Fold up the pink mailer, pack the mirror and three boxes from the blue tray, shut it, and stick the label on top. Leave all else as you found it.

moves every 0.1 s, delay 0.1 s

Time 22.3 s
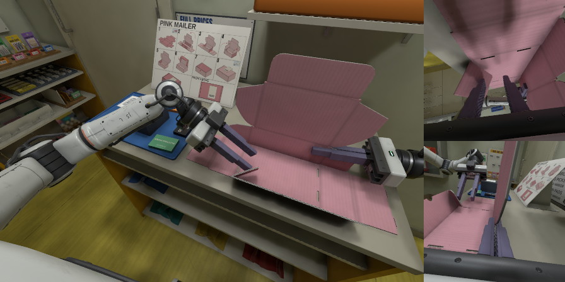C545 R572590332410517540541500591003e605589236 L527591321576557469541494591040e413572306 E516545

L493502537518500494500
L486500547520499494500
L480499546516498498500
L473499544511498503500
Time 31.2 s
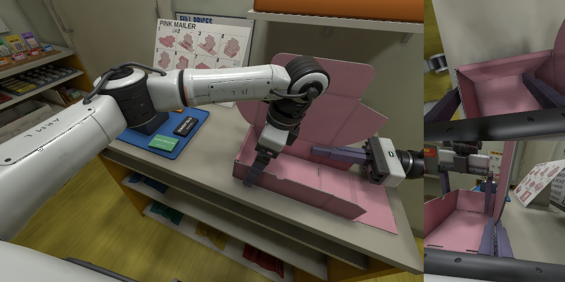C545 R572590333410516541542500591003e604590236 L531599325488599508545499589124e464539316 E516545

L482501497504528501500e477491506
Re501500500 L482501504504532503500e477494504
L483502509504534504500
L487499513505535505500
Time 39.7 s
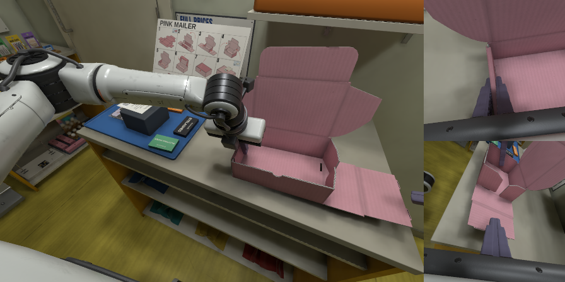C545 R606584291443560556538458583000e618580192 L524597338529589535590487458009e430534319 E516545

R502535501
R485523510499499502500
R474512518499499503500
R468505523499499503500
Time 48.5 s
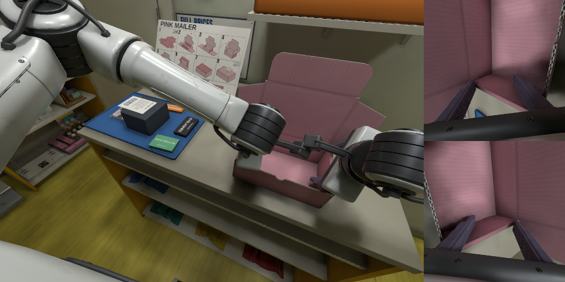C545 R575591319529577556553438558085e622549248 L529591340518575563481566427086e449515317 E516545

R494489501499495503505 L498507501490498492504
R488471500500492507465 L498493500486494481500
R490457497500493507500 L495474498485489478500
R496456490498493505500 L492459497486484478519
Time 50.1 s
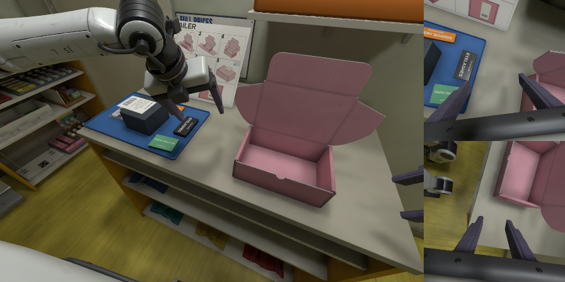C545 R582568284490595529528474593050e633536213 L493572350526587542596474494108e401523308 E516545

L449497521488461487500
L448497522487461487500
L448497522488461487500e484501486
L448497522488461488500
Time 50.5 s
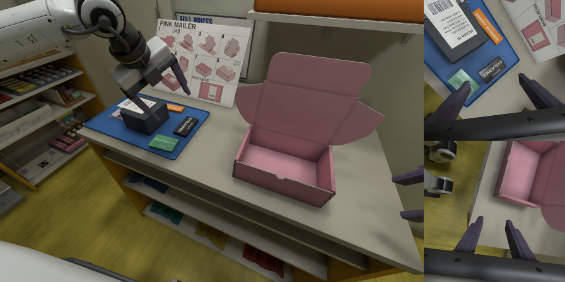C545 R582569284490595529528475593050e633537213 L468571361520590538568460561108e390526301 E516545

L448498522489460488500
L448501521490460489500
L447502522491459490500
L448503522491459491500
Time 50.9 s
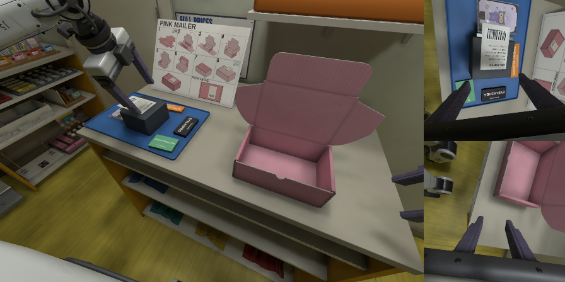C545 R582569284490595529528475593050e633537213 L448570369517593533520464591108e385527296 E516545

L448505522492459492500
L448507522493459492500e502498502
L447507522492458492500e507495506
Re501498499 L448506522492459493500
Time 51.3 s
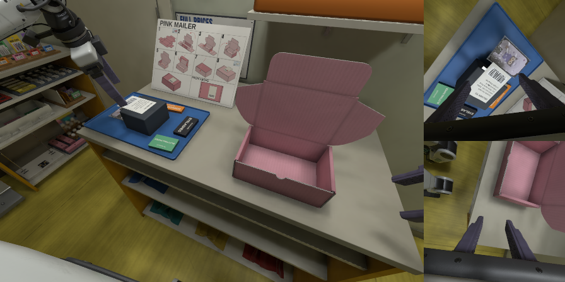C545 R582569284490595529528475593050e633537213 L425572379511595528456479588108e385527296 E516545

L454506520493463494500
L459506518494466495500
L468505514496474496500
L485502507499488499500
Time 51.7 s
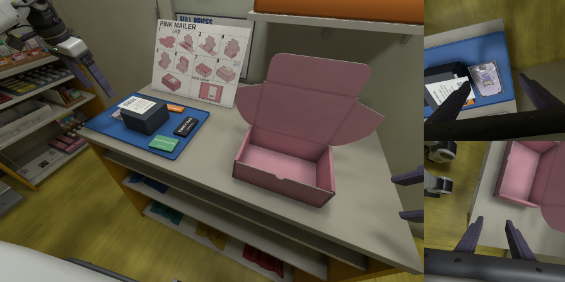C545 R582569284490595529528474593050e634536213 L403575388508597521412497548108e392525302 E516545

hold
L500499501501500501500
L500500501
B501500496
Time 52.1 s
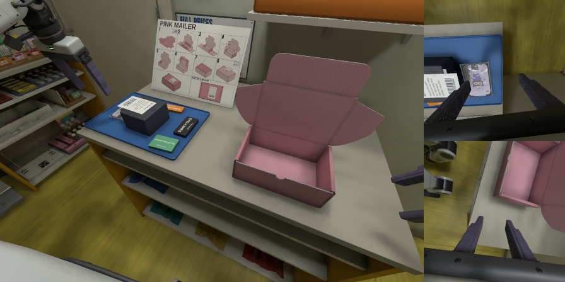C545 R582569284490595529528475593050e633536213 L397576391507598520405500532108e395525304 E516545

B504500483
B509500467
R502501500 L503500501 B511500459
B510500464
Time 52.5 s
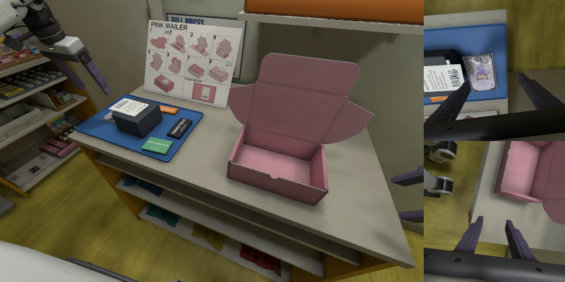C545 R582569284490595529528474593050e634536213 L397576391507598520405500532108e395525304 E516545

B505500480
R498499500 L497500499
hold
hold
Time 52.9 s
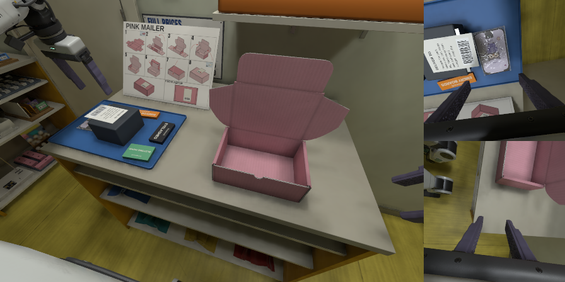C545 R582569284490595529528475593050e633536213 L397576391506598520405499532108e395525304 E516545

hold
hold
hold
L498514502498498500500
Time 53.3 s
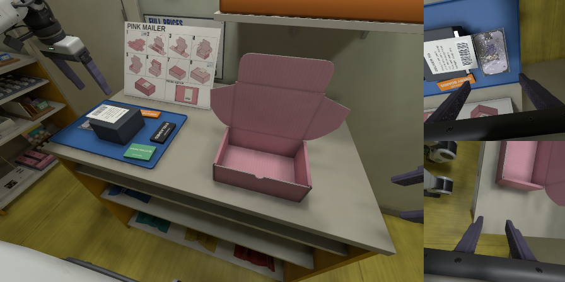C545 R582569284490595529528475593050e633536213 L397576391506598520405500532108e395525304 E516545

L496528504496496501500
L497535506496497501500
L499535506497498501500
L500533505
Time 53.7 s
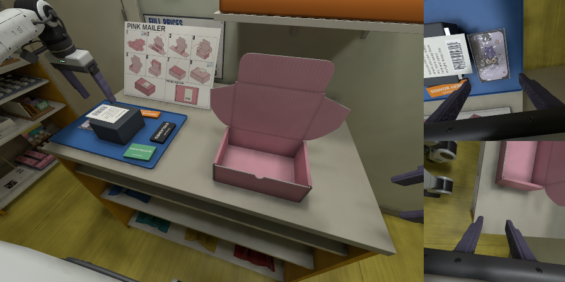C545 R582569284490595529528475593050e633536213 L396586393505599516404500528108e399528307 E516545

L501531505
L501527504
L500521503
L501511502
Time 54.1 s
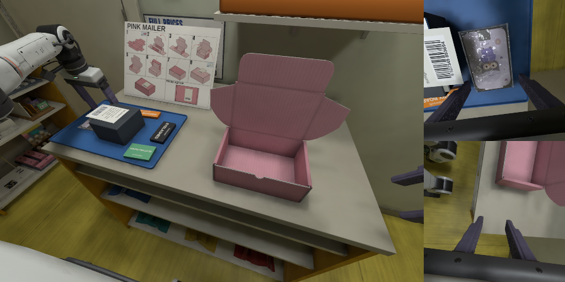C545 R582569284490595529528475593050e634536213 L396600395504599515404500528108e403534310 E516545

L501503501
hold
L500500500500500500478
hold
hold
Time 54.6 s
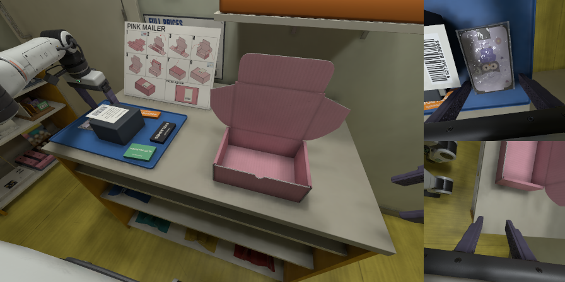C545 R582569284490595529528475593050e634536213 L396602395504599515404500528108e404536311 E516545

hold
L499498500
L496491500
L492484500
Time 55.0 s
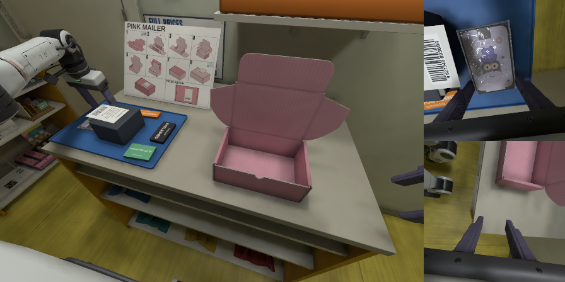C545 R582569284490595529528475593050e634536213 L396602395504599515404500528091e404535311 E516545

L491480500
L491481500
L495488500500500500500
hold
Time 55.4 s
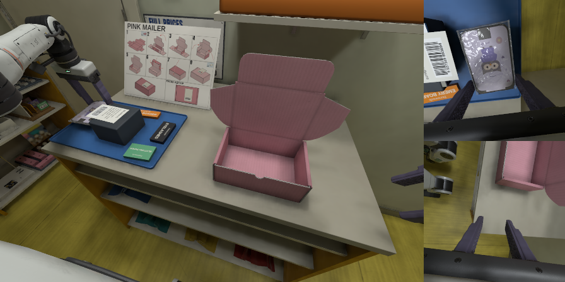C545 R582569284490595529528475593050e633536213 L392594395505599515404500528090e407532312 E516545

hold
hold
L499478493
L500458485500502500500
L512463479500507500500
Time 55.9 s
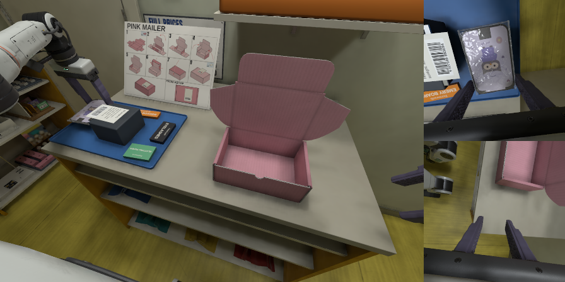C545 R582569284490595529528475593050e633536213 L392590394504599515404500528091e404530310 E516545

L526480478500511500500
L538491475499515499500
L555495469498520497500
L560498466498522498500
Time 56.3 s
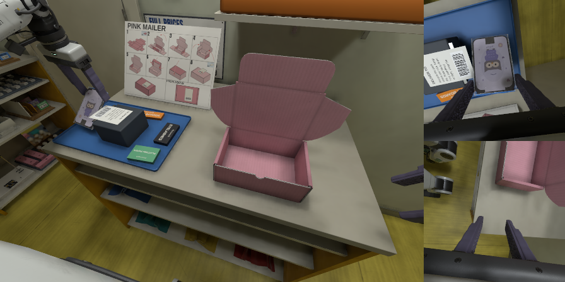C545 R582569284490595529528475593050e634536213 L401579385505599515409498542091e391527301 E516545

L560499466498523499500
L558499466498523499500e497498497
L558499466498522498500e499496498
L558499467499522498500
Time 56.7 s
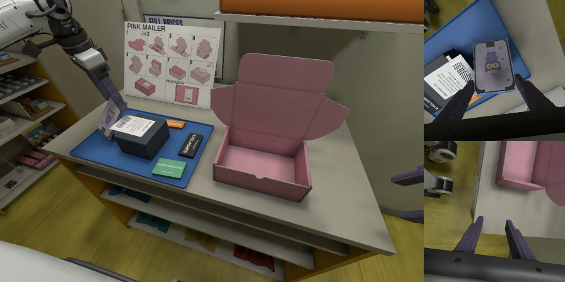C545 R582569284490595529528475593050e634536213 L425578370509599512429498570090e386527297 E516545

L558499467499522499500
L558498467499522499500
L558498466498522498500
L556498468499522499500
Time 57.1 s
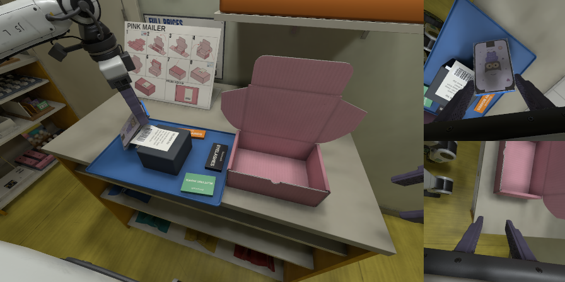C545 R582569284490595529528475593050e634536213 L450577356513599508456499590090e389526299 E516545

L555499470500521499500
L555500472500518499500e527493518
L555500476500516499500e532491519
L555500480500513499500
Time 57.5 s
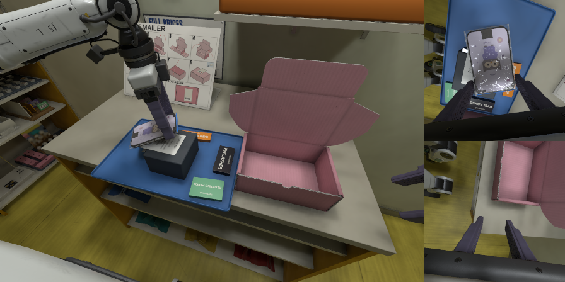C545 R582569284490595529528475593050e634536213 L474577342515599502486500599090e399524307 E516545

L554502483500510499500
L554502485500509499500
L554502486500509499500
L554502486500508499500
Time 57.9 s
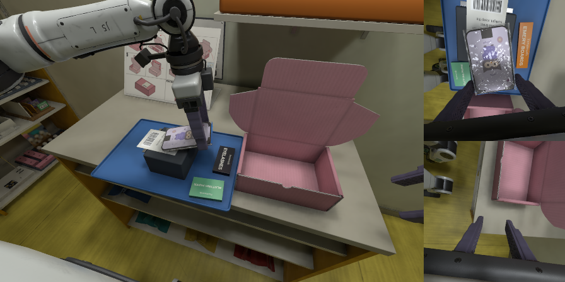C545 R582569284490595529528475593050e634536213 L498577333515599499504500600090e417522315 E516545

L554502486500508499500
L554502486500509499500
L554502486500509499500e549496500
L554501485500508499500
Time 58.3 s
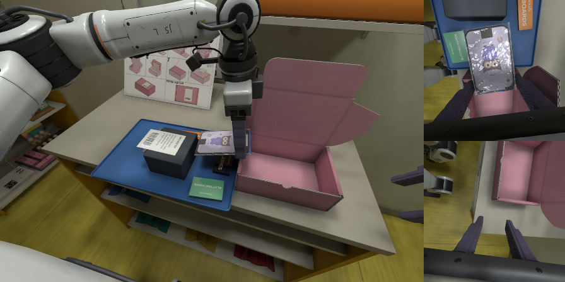C545 R582569284490595529528475593050e633536213 L519578328515599497516501599090e439522319 E516545

L553501485501508499500
L539501490501506499500
L517500496
hold
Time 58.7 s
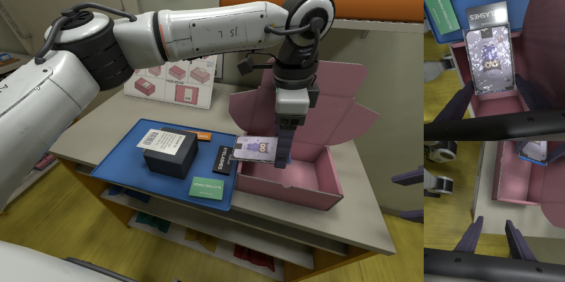C545 R582569284490595529528475593050e633536213 L544579321514599495529500596090e460520316 E516545

hold
hold
hold
L501501499501500504500
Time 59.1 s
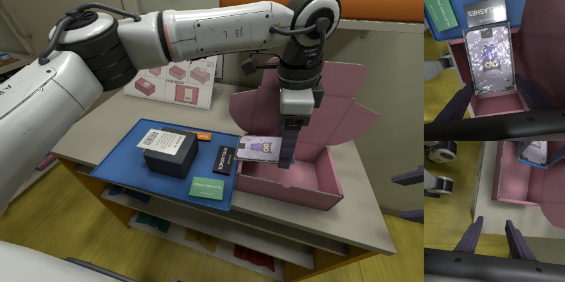C545 R582569284490595529528475593050e633536213 L545579320515599496529500596090e460520316 E516545

L502502497502499508500
L503502496503499509500
L503501497503499509500
L503501497503498509500
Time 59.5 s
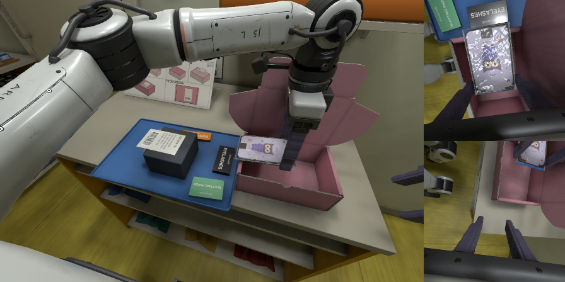C545 R582569284490595529528475593050e633536213 L545579319506600498528500596090e467519313 E516545

L503501496503499509500
hold
hold
hold
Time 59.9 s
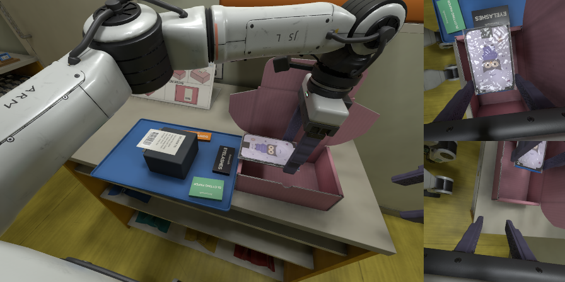C545 R582569284490595529528475593050e633536213 L546580318494600502527500596090e476517309 E516545

hold
L515501496
L528505492
L523517493
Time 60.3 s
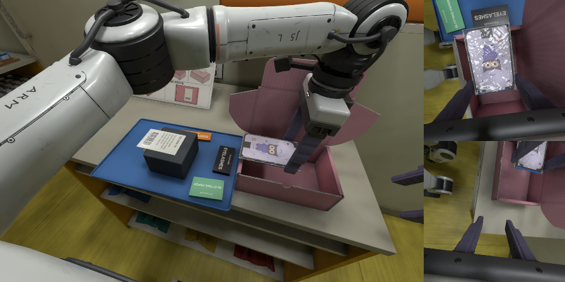C545 R582569284490595529528475593050e634536213 L549580318495600501527500596090e478518308 E516545

L510530498
L502537500500499500500
L500538500
L501532500
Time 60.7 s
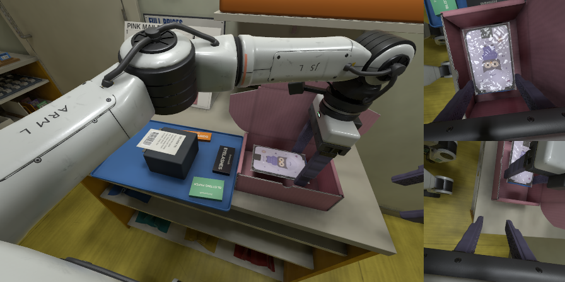C545 R582569284490595529528475593050e634536213 L555592316494600501526500596090e485524305 E516545

L500523501500500500510
L500512500
hold
hold
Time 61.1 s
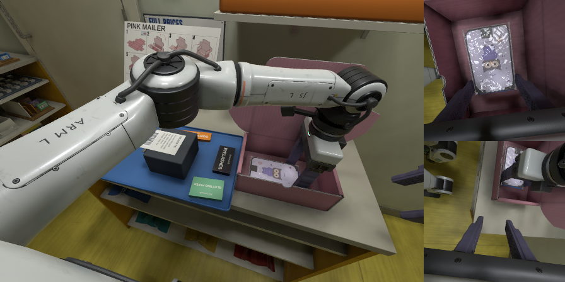C545 R582569284490595529528475593050e633536213 L555602316494600501526500597091e485530306 E516545

hold
hold
L500476500
L499452500500500500470
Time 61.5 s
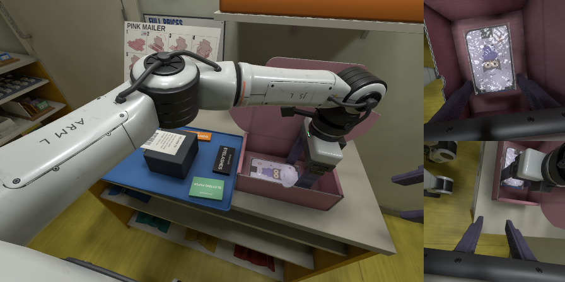C545 R582569284490595529528475593050e633536213 L555601316494600501526501597100e485530305 E516545

L495447500
L488455502
L471472505500501500500
L455488507
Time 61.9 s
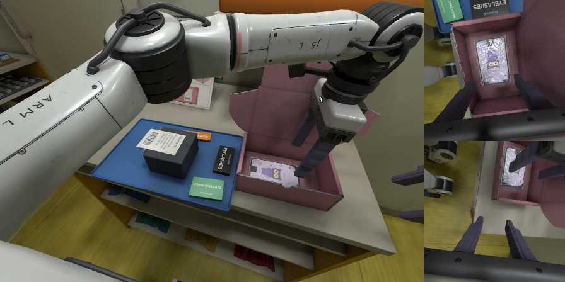C545 R582569284490595529528475593050e633536213 L551580316495600502527500596077e482519305 E516545

L445496509
L443499509
L442501509
L442501510
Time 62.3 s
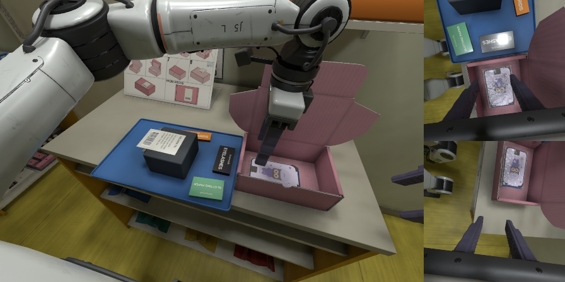C545 R582569284490595529528475593050e633536213 L527578320495600502527499596070e459516315 E516545

L442500510499501500500
L443501509
L447506508e451503496
L455512507
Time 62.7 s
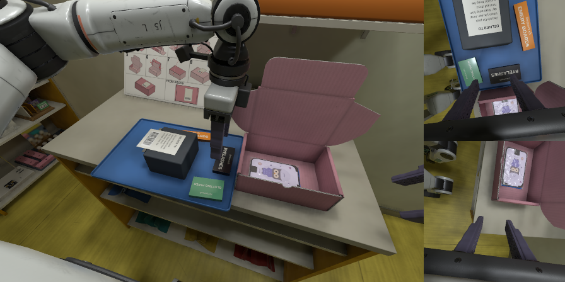C545 R582569284490595529528475593050e634536213 L502578325496600502528499596070e433517317 E516545

L471524505
L486535503
L492536502
L491530503
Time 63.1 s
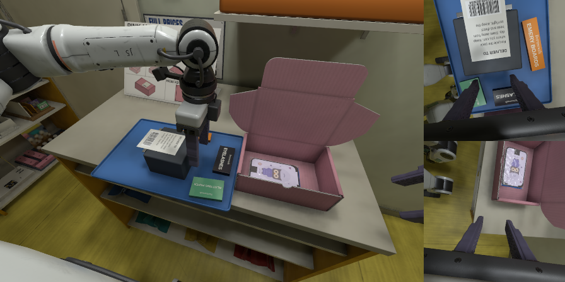C545 R582569284490595529528475593050e633536213 L491590327495600501528500596070e420522316 E516545

L485518506
L478506510
L469501516500500501500
L464500520500501501500
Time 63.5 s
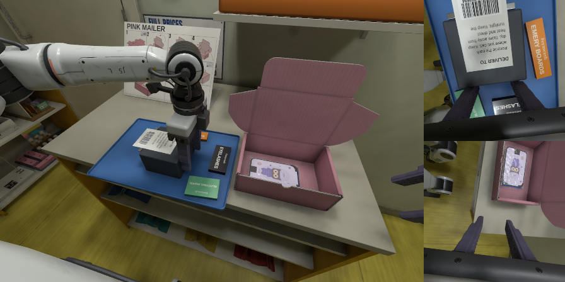C545 R582569284490595529528475593050e633536213 L484596330496600501529500596070e414527315 E516545

L463500522
L464500522e478500489
L464500522e480499489
L463499522500501501500e480500488
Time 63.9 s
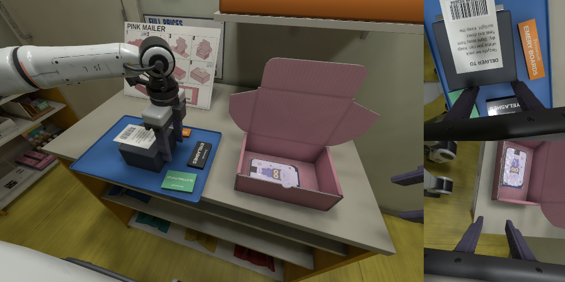C545 R582569284490595529528475593050e633536213 L469597339496600501530500596070e404528310 E516545

L463499522
L464500522
L464500522501501501500
L463500521
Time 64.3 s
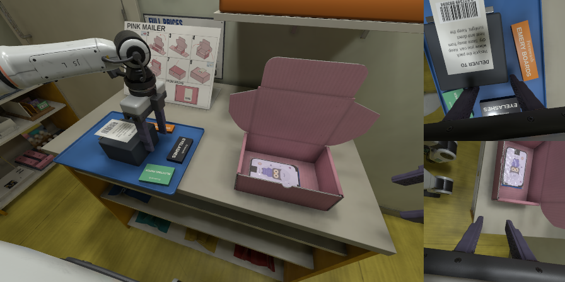C545 R582569284490595529528475593050e633536213 L457596347496600501530500595070e396529306 E516545

L464500521
L466500521500501501500
L471499517
L478499512
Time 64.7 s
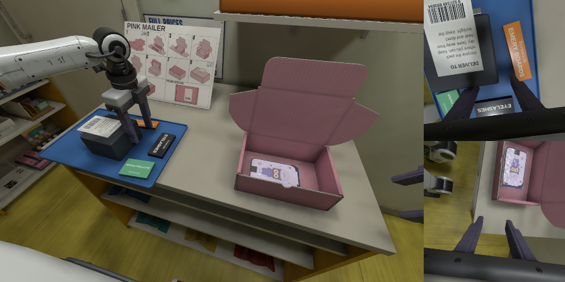C545 R582569284490595529528475593050e633536213 L441596357496600501532501595070e392530302 E516545

L488499507
hold
hold
hold
L501476496500494499500
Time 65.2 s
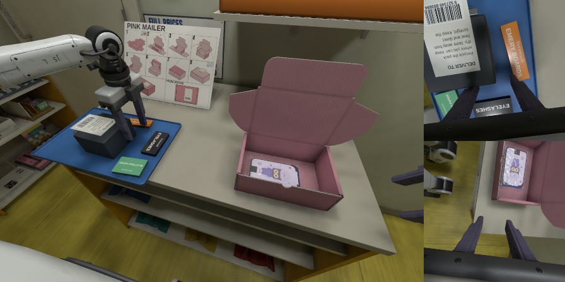C545 R582569284490595529528475593050e633536213 L437596359496600501532500595070e391530302 E516545

L503454490500487498500e497482495
L501452484500482498500
L494462481499477499500
L482479477499468501500
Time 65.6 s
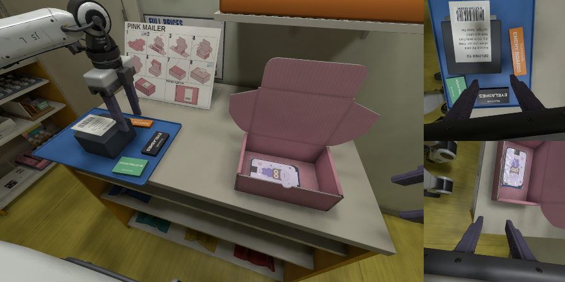C545 R582569284490595529528475593050e633536213 L437582355498600501514500599070e389525300 E516545

L471493472499460504500
L465499470498456505500
L465500470498455505500
L466500469499456505500
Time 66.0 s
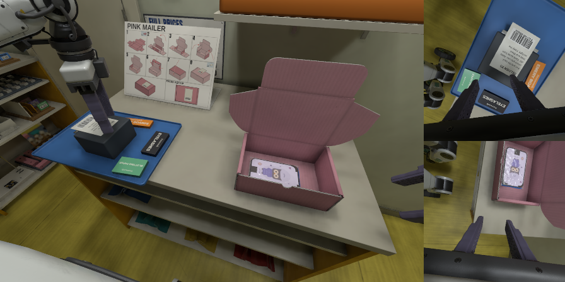C545 R582569284490595529528475593050e634536213 L428576345495600498467500594070e381526291 E516545

L467502470499457505500
L473511476499463504500
L481521483499471503500
L491530493499481502500
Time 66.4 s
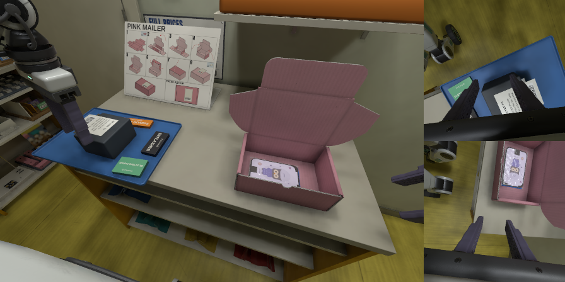C545 R582569284490595529528475593050e634536213 L413577332492599493416497554070e373530280 E516545

L499534504500489501500
L505524515
L507510523
L508502527e513492521
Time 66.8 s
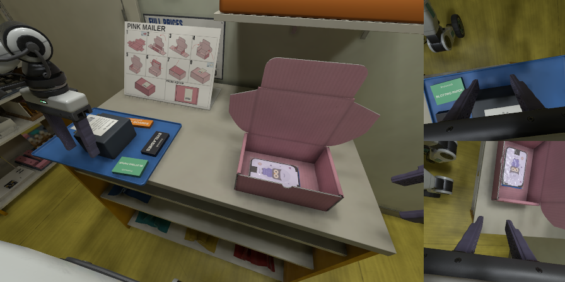C545 R582569284490595529528475593050e634536213 L410590332491599490405495530070e372533279 E516545

L509500530e514490521
L510500531
L509500529
L506500519
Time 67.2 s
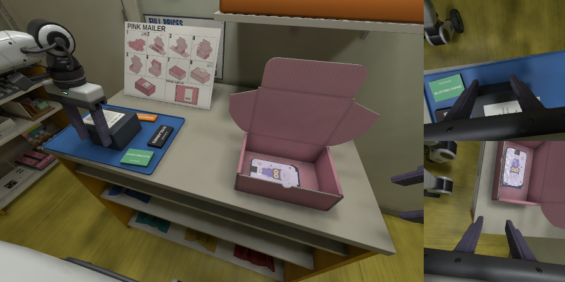C545 R582569284490595529528474593050e634536213 L414591343491599489405495530070e378529288 E516545

hold
hold
hold
L506482495
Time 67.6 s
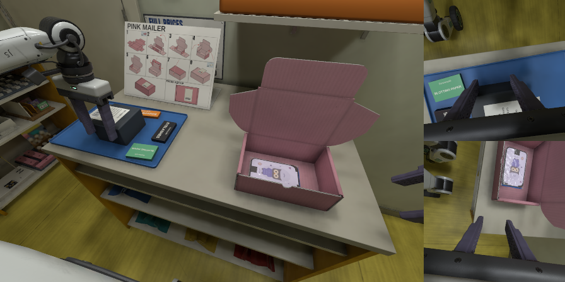C545 R582569284490595529528474593050e634536213 L415591348491599489405495530070e381529292 E516545

L513465490500501500540
L522464494500509499540
L530474504500518498540
L535487513499530496540
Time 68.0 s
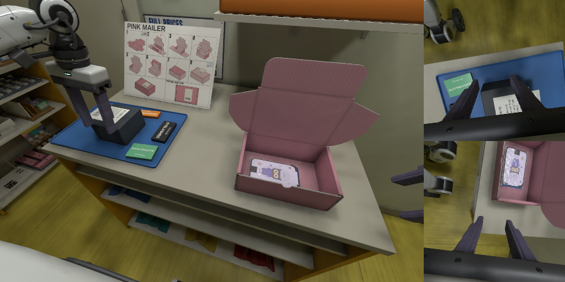C545 R582569284490595529528475593050e633536213 L419581346492599490406495532070e382526293 E516545

L536497518499540494540
L536502520500544494528e522495519
L536503521501544495500e523495518
L537501521502545495500e524497518
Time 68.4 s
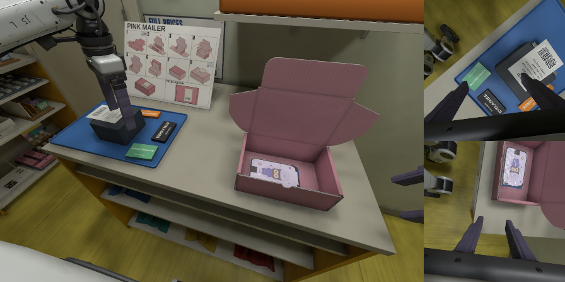C545 R582569284490595529528475593050e634536213 L437577352494600494439502580119e392523301 E516545

L537502521502545496500e525499517
L536502521502545496500e526499516
L534502519502541496500
L520501511502525498500
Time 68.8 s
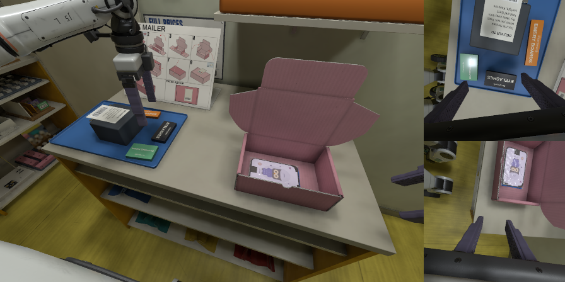C545 R582569284490595529528475593050e633536213 L453577362498600498504502600119e403522309 E516545

L506501504501509499500
hold
hold
L500519500
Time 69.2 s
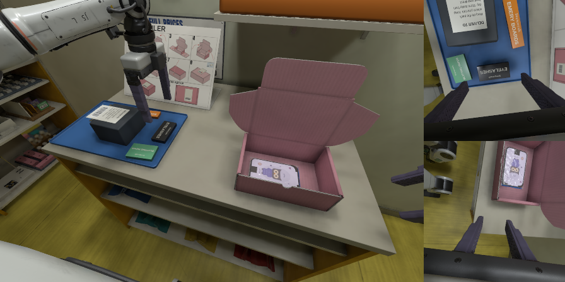C545 R582569284490595529528475593050e634536213 L458578365500600500527500596119e407522311 E516545

L500538500
L499544500
L499541500
L500535499
